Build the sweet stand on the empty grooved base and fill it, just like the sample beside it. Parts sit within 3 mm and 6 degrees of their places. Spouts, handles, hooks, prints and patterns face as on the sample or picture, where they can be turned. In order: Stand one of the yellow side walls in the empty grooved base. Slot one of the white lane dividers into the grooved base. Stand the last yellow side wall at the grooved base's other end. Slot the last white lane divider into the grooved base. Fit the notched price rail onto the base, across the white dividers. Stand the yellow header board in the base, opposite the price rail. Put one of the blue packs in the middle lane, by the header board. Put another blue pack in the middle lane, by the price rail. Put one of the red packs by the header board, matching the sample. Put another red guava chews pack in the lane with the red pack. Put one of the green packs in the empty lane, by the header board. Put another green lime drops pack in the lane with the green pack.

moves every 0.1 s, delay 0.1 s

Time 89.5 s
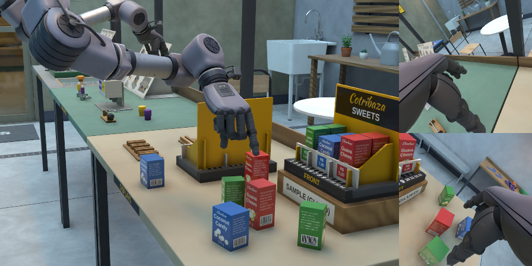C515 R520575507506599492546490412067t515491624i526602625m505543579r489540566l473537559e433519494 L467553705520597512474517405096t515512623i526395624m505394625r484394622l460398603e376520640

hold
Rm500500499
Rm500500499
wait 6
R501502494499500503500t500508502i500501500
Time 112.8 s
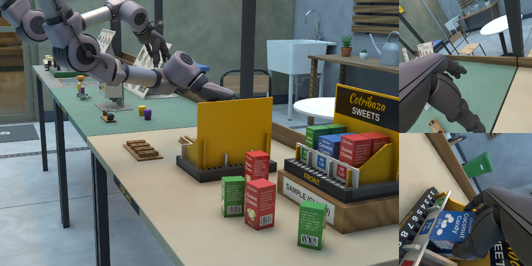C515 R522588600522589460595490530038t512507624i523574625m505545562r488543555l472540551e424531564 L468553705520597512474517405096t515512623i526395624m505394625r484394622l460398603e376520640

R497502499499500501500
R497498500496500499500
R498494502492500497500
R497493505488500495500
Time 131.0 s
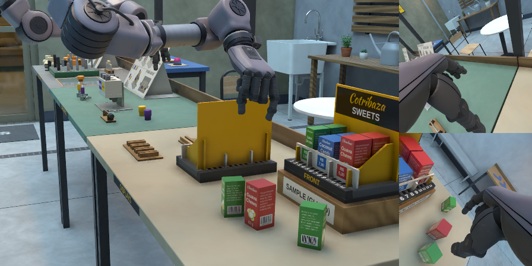C515 R530558510489599491555498416040t515509624i524584626m505544574r489540566l473537559e447514498 L467553705520597512474517405096t515512623i526395624m505394625r484394622l460398603e376520640

R506546480502509497500
R504542485501507497500
R502535489500505498500
R500527496500502499500
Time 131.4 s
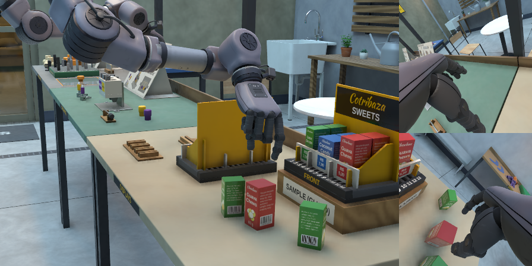C515 R533576501492600496541499409040t515509624i524584626m505544574r489540566l473537559e447517504 L467553705520597512474517405096t515512623i526395624m505394625r484394622l460398603e376520640

R500517499
hold
hold
hold
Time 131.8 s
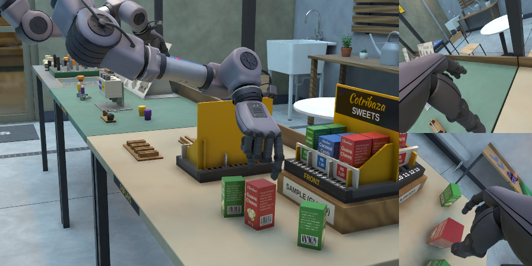C515 R532584499492600496540499408040t515509624i524584626m505544574r489540566l473537559e447519508 L467553705520597512474517405096t515512623i526395624m505394625r484394622l460398603e376520640

hold
R499506500t500503500i499496500
R499513500t501505500
R499519500t500509500i499492500m500500498r500500498l500500498
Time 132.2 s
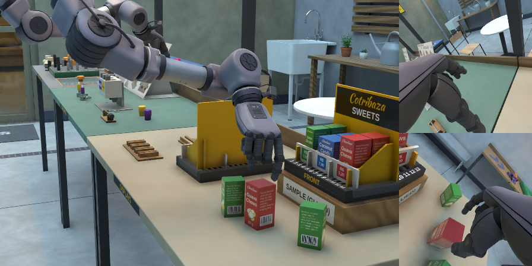C515 R532585499492600496540499408038t515510624i524583626m505544574r489540566l473537559e446519508 L467553705520597512474517405096t515512623i526395624m505394625r484394622l460398603e376520640

R499520500t500501500i500499500m500499500r500500501l500500501
R499518499t500502500i500496500m500500499r500501500l500500501
R499514500t500497500i500502500m500500501r500500501
R499507500
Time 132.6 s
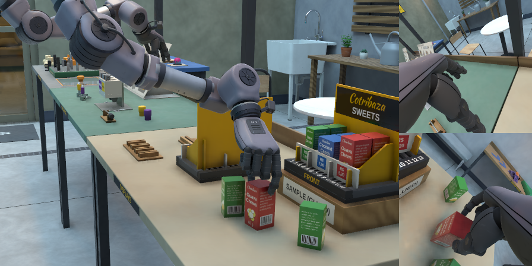C515 R532593499492600496540499408032t515514624i523578626m505543573r489540566l473537560e447521513 L467553705520597512474517405096t515512623i526395624m505394625r484394622l460398603e376520640

hold
hold
R500500500t500502500i500498500
Rt500505500i500495500
hold
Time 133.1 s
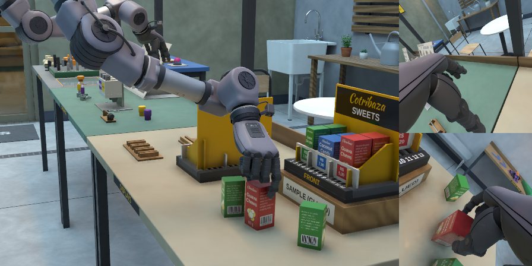C515 R532594499493600496540499408033t515513624i523579626m505543574r489540566l473537560e447521514 L467553705520597512474517405096t515512623i526395624m505394625r484394622l460398603e376520640

Rt500505500i500495500
Rt500504500i500495500
Rt500504500i500498500
Rt500502499i500497499
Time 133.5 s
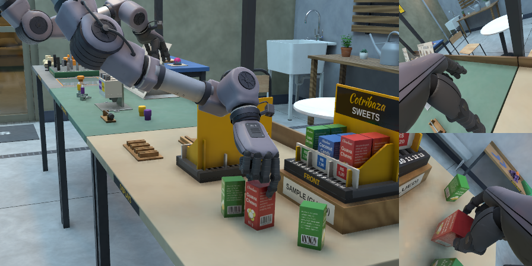C515 R532594499493600496540499408027t515518625i523574626m505543574r489540566l473537560e447521514 L467553705520597512474517405096t515512623i526395624m505394625r484394622l460398603e376520640

Rt501507499i500493499m500500498r500500498l500500498
Rt501511498i499488498m500500497r500500497
Ri499489498m500500497l500500497
R500499500t501512498i499488497m500500497r500500497
R500492500t502512498m500500497r500500497l500500498
